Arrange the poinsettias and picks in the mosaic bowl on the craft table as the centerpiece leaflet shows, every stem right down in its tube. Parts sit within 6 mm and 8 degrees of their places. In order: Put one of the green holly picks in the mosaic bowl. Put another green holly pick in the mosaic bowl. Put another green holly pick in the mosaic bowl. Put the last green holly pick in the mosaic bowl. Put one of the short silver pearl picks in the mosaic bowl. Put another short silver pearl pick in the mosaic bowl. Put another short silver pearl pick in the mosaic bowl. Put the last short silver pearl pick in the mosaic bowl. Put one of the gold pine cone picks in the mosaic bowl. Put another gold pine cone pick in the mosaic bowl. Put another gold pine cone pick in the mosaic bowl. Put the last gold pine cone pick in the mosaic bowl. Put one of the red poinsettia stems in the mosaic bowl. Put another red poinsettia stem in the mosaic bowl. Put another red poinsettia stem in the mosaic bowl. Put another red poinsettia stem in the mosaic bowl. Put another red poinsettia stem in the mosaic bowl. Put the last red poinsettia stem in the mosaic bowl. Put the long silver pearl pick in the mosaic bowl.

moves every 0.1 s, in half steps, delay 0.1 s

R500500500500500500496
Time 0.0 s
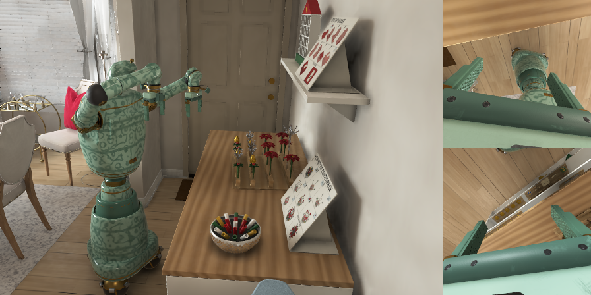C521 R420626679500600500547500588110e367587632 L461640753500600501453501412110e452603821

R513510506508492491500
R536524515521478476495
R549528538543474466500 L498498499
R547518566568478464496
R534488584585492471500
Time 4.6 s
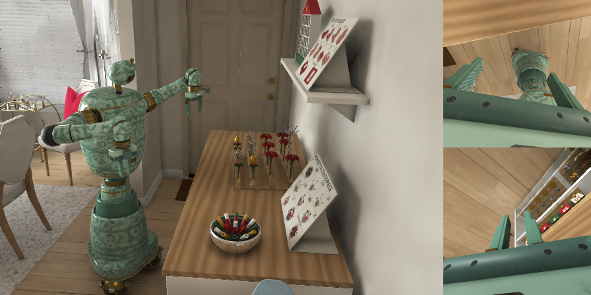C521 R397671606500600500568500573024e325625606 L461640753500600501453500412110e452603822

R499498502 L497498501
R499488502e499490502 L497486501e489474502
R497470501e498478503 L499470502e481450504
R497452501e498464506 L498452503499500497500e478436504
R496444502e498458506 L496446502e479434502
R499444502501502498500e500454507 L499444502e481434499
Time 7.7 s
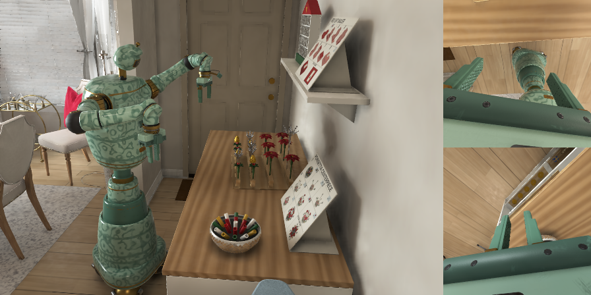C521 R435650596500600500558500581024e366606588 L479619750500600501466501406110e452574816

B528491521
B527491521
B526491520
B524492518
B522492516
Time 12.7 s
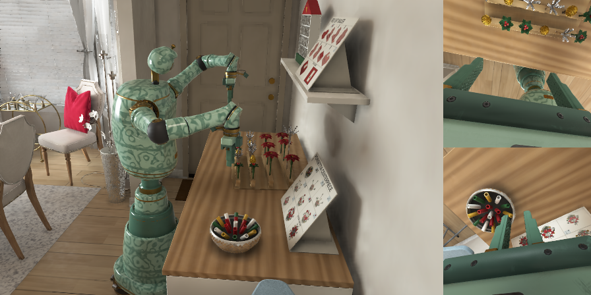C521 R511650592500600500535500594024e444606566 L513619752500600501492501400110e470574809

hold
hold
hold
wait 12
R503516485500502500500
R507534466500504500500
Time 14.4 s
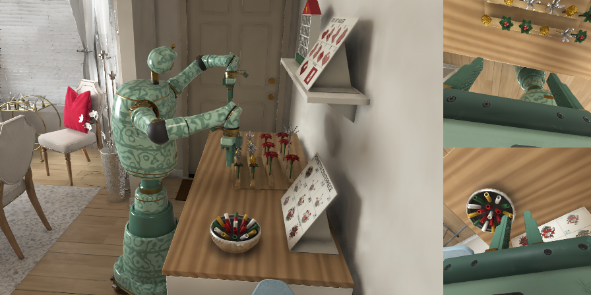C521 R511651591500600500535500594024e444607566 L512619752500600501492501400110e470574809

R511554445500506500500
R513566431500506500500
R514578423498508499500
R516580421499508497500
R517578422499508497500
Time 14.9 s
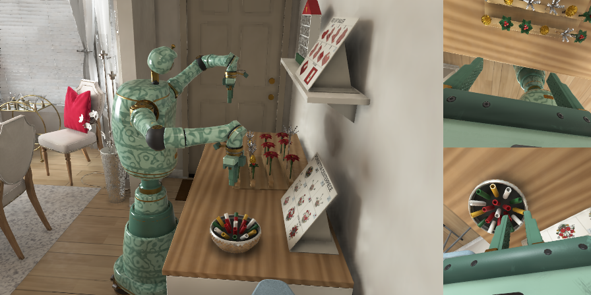C521 R515669573499600501541500591024e443614566 L512619752500600501492501400110e470574809

R515570428498508499500
R511554445498506499500
R507538461498504499500
R505518479
R500506493
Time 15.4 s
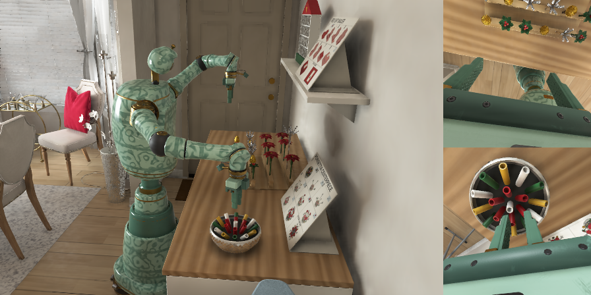C521 R517682560499600500545500589024e446619567 L512619752500600501492501400110e470574809

hold
hold
hold
hold
R498520492
R498544482498498499500
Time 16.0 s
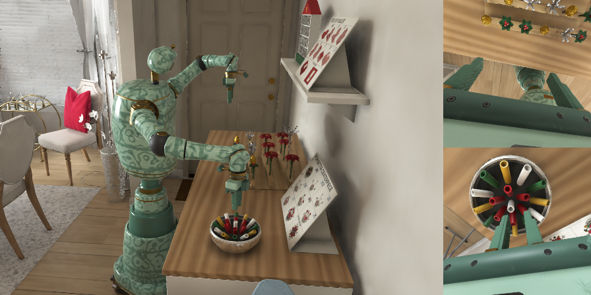C521 R517684560500600500545500589024e446619567 L512619752500600501492501400110e470574809

R498558479497498501500
R497560483
R498552492
R499544497
R498538499
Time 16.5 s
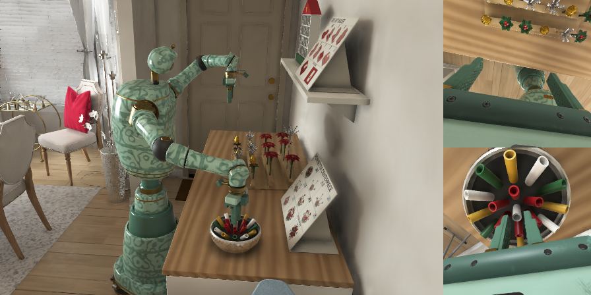C521 R517698556499600499544501590024e448625569 L512619752500600501492501400110e470574809

R498534499
R500522500
R500506500
R498504499500498500476
hold
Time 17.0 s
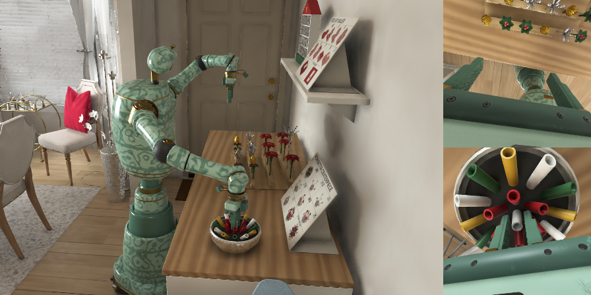C521 R516703556499600499544501590015e449627570 L512619752500600501492501400110e470574809

hold
R499500497500500500500
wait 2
R499488497 L509506484502514497494
R500474500 L518518464503528492485
R499462504500504500500 L521536437504536491500
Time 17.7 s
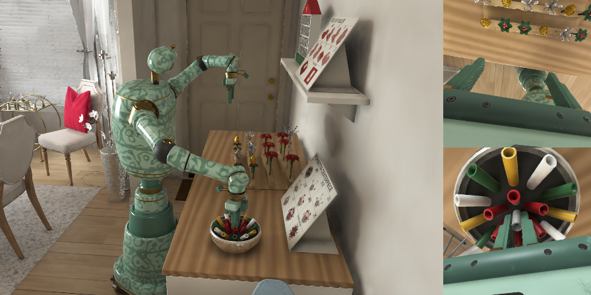C521 R516703556498600499543502590015e448627570 L515620749502600502482502402095e472575807

R503454517499508497500 L518552420506540492494
R504462547499520497500 L515566411503540495500
R506466572501534498500e501480496 L514572405501534498495
R506474587503540499500e506484499 L513574404500528500500
R505478591503542499500e512490504 L510576405498526499495
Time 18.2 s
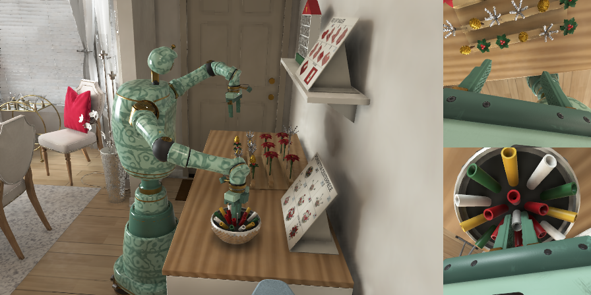C521 R518697568498600498563502577015e448623569 L520637725506600504452506412084e488581789

R503486594501544498500e517494507 L507576405497524501500
R506484594501544498500e518498510 L507576405498522503496
R506484594503544499500e527496514 L507576405498520503500
R506484594503544499500e526496515 L504578406496518502500
R506486594501542498500e531494519 L502574412496518502500
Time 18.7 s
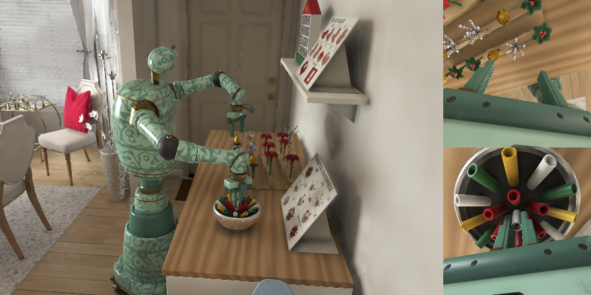C521 R520697592498600499590502544015e453623572 L522657700503600503436504423075e499595767

R505484595501542498500e536494522 L502568416495516504496
R504486593501544498500e538494526 L502554433496512502500
R504486590503544499500e538494529 L500538454497508501500
R503484592502542501500e541494533 L497520476
R503484584500538500500e541492533 L497506493
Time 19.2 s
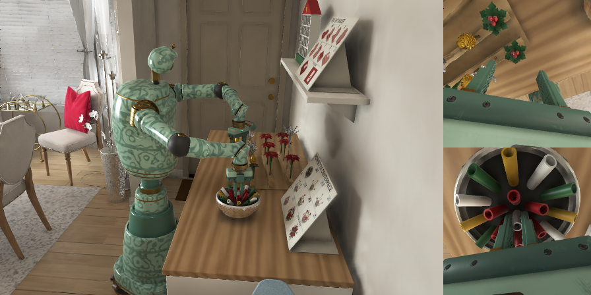C521 R522697616499600499600502505015e463623579 L523670684500600501429500430071e501605752

R501494562501526498500e529496525
R501502534501514498500e516504516
R496506512e508508510
R496506502e505506506
R497508501500500500500e502506504
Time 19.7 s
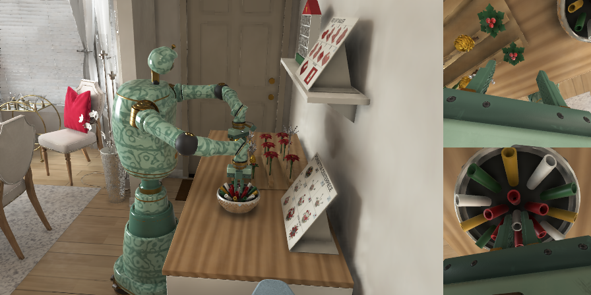C521 R522701625499600499600501491015e467624583 L523670684500600500429500430071e501605752

R497508501e502508504
R499498502e503502502
Re502498501
hold
hold
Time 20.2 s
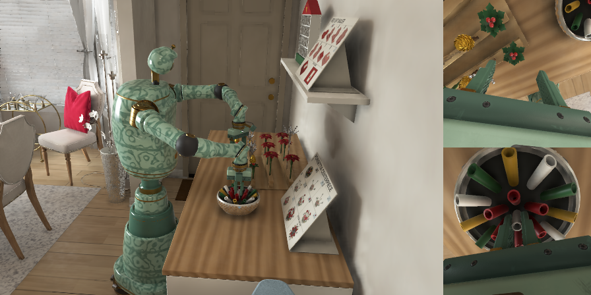C521 R522703625499600498600501491015e468626584 L523670684500600500429500430071e501605752

hold
hold
L497496501
L496496502
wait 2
L497498501
hold
R497494501 L501508503
R497498501 L504526508501500503500
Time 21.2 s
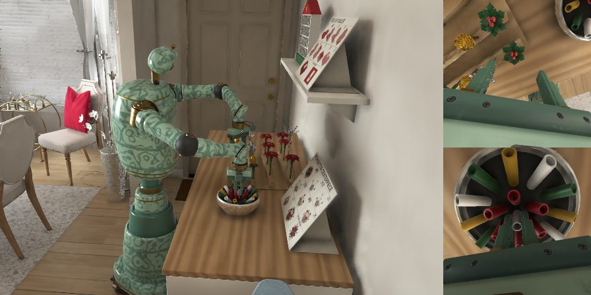C521 R522703625499600498600501491015e468626584 L523670684500600500429500430071e501606752

R498500499 L506546509
L504560505
L501568503
L499570502
L498562499
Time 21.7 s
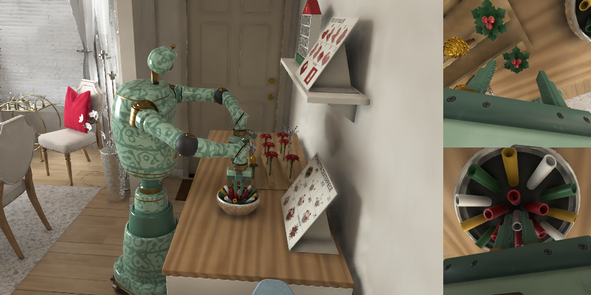C521 R522703625499600498600501491015e468626584 L524685686499600501429499430071e501616752

L498552499
L498536499
hold
hold
hold
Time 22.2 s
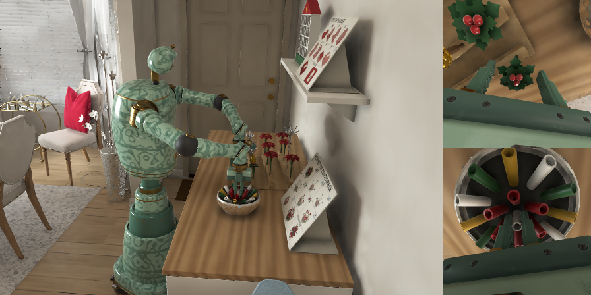C521 R522703625499600499600501491015e468626584 L524694686499600501429499430071e501621751

L500498500500500500481
hold
hold
hold
hold
hold
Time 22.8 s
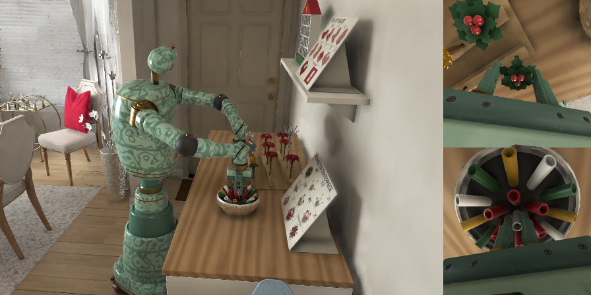C521 R522703625499600499600501491015e468626584 L524694686499600500429499430053e501621751

L497478501
L499458502
L500446500
L498442499
L498432499
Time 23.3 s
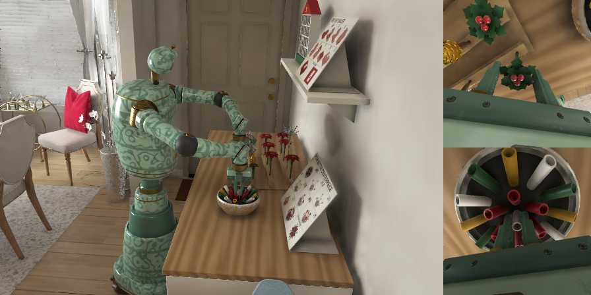C521 R522703625499600499600501491015e467626584 L524684686499600500429500430053e501615752

L497426498497504498500
L491452489485518487500
L482488480471532478500
L472510474462538474500
L466510469456538472500
